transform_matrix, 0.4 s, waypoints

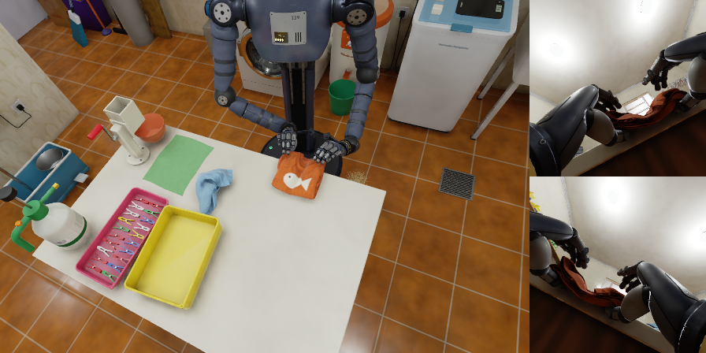R 425 26 902, 99 10 -9, 8 5 100, 57, tips 15 16 124, 21 102 125, 4 74 125, -12 72 121, -28 104 102. L 453 127 904, 83 -56 -8, -5 8 -100, 42, tips 15 -18 124, 21 -75 125, 4 -74 125, -13 -74 121, -28 -90 109. Base. Camera 1117 149 1879, -51 -18 -84, -15 98 -12
right matrix: -0.101 0.081 0.992 0.425 0.994 0.047 0.097 0.026 -0.039 0.996 -0.085 0.902; gripper: 0.057; thumb: 0.015 0.016 0.124; index: 0.021 0.102 0.125; middle: 0.004 0.074 0.125; ring: -0.012 0.072 0.121; little: -0.028 0.104 0.102
left matrix: -0.562 -0.045 0.826 0.453 -0.826 0.079 -0.558 0.127 -0.040 -0.996 -0.082 0.904; gripper: 0.042; thumb: 0.015 -0.018 0.124; index: 0.021 -0.075 0.125; middle: 0.004 -0.074 0.125; ring: -0.013 -0.074 0.121; little: -0.028 -0.090 0.109
base: 0.000 0.000 0.000

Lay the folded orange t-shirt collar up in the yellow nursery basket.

right matrix: -0.101 0.081 0.992 0.424 0.994 0.048 0.097 0.026 -0.039 0.996 -0.085 0.899; gripper: 0.054; thumb: 0.015 0.014 0.124; index: 0.021 0.104 0.125; middle: 0.004 0.066 0.125; ring: -0.012 0.065 0.121; little: -0.028 0.104 0.103
left matrix: -0.562 -0.045 0.826 0.453 -0.826 0.079 -0.558 0.127 -0.040 -0.996 -0.082 0.900; gripper: 0.028; thumb: 0.015 -0.024 0.124; index: 0.021 -0.067 0.125; middle: 0.004 -0.065 0.125; ring: -0.013 -0.066 0.121; little: -0.028 -0.091 0.109
